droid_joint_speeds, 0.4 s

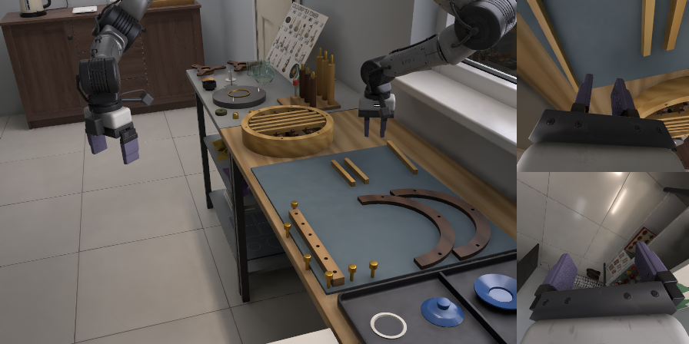R joints 45 14 -59 71 44 -89 45, 558 -85 198, 0 0 -100, 0 100 0, 94. L joints 4 60 -111 123 -16 -64 -49, -50 282 94, 0 0 -100, 40 -92 0, 32. Torso joints 549. Base. Camera 1213 772 669, -72 -51 -46, -56 83 -4

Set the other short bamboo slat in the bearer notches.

[0.00, 0.00, 0.00, 0.00, 0.00, 0.00, 0.00, 0.00, -0.09, 0.47, 0.17, -0.16, -0.14, 0.60, 0.64, 0.66, 0.000, 0.000, 0.000, 0.000]
